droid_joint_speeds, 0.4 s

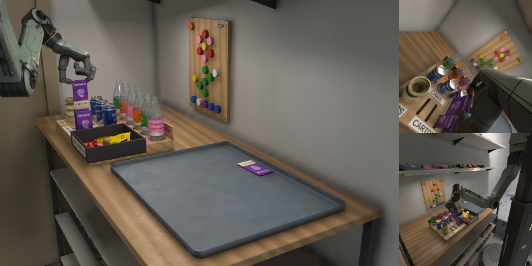R joints -102 27 95 -43 -111 40, 98 557 207, 16 -22 -96, 81 59 0, 29, tips 21 23 130, 22 89 132, 8 53 82, -13 50 73. Torso joints 693. Base. Camera 684 -979 523, -9 95 -31, 100 9 0

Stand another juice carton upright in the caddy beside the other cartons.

[-0.12, 0.04, -0.57, -0.08, 0.13, 0.29, 0.77, 0.000, 0.000, 0.000, 0.000, 0.000, 0.000, 0.000, 0.000, 0.000, 0.000, 0.000, 0.000, 0.001, 0.000, 0.000, 0.000]
